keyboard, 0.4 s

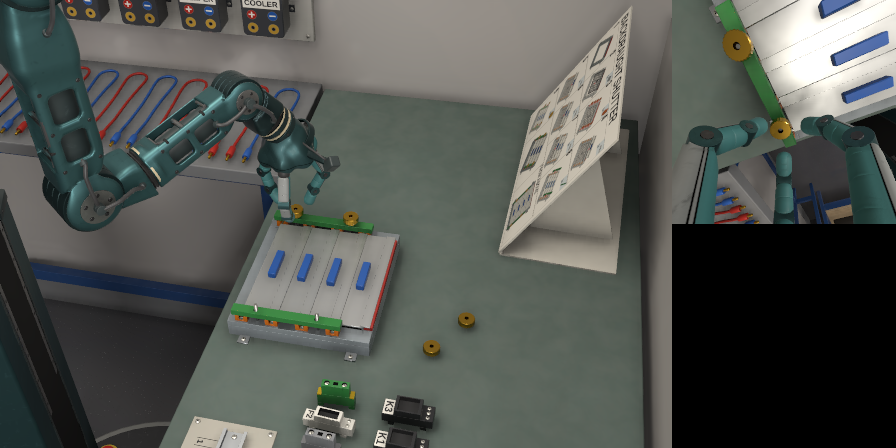R -109 938 1134, 0 100 0, -92 0 -39, 42, tips 0 -29 152, 26 15 152, -26 15 152. Base. Camera 1022, -2 66 75, 100 4 0

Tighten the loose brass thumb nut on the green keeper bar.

> d2 f8 w1 x1
